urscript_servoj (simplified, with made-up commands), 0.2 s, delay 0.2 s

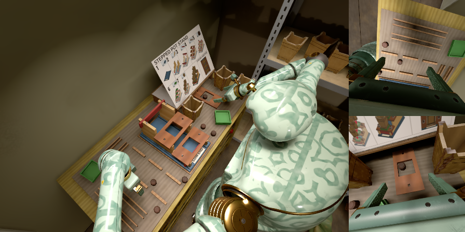R joints 86 97 -114 140 26 -53 -87, 399 -376 892, 71 -1 -70, -1 -100 0, 110. L joints 119 69 -106 118 132 -108 -8, 424 332 1005, 0 0 -100, 100 0 0, 110. Torso joints 296. Base. Camera 148 371 1739, 37 -44 -82, -79 -61 -3
right: servoj([1.5059, 1.6845, -1.9863, 2.4482, 0.4517, -0.9287, -1.5107])
right: rq_move(0)
left: servoj([2.0780, 1.2076, -1.8574, 2.0511, 2.3013, -1.8870, -0.1463])
left: rq_move(0)
set_torso([0.296])
set_base([0.000, 0.000, 0.0000])

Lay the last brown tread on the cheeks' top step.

right: servoj([1.6260, 1.4866, -1.6794, 2.2419, 1.4577, -1.3088, -1.8987])
set_base([0.000, 0.000, -0.0001])
